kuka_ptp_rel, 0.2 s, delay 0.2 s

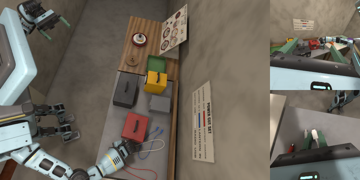R joints 82 58 -73 70 -90 107 -160, 408 -473 816, -56 9 -82, 15 99 0, 23. L joints 71 60 -6 131 -69 52 -8, 404 184 1291, 40 -91 -8, -92 -40 -6, 110. Torso joints 435. Base. Camera 459 -467 1912, 26 30 -92, 90 -43 11

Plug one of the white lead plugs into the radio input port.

R: GRIP(0.0)
L: PTP_REL {A1 0.10, A2 -0.01, A3 -0.07, A4 0.03, A5 -0.05, A6 -0.01, A7 0.08}
